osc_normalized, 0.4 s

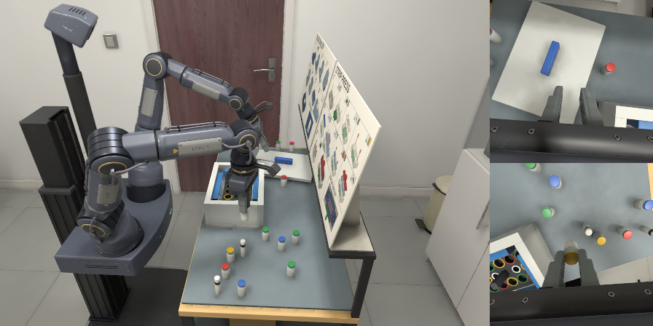R 497 -204 169, 0 0 -100, -27 -96 0, 19. L 552 204 139, 47 3 -88, 5 -100 0, 24. Base. Camera 559 -954 774, -7 85 -52, 100 7 -2

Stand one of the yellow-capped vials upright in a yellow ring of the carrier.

[-0.145, 0.483, 0.105, -0.008, -0.004, 0.182, 1.00, 0.255, 0.483, -0.136, -0.016, 0.149, -0.022, 0.57, 0.000, 0.000, 0.000]
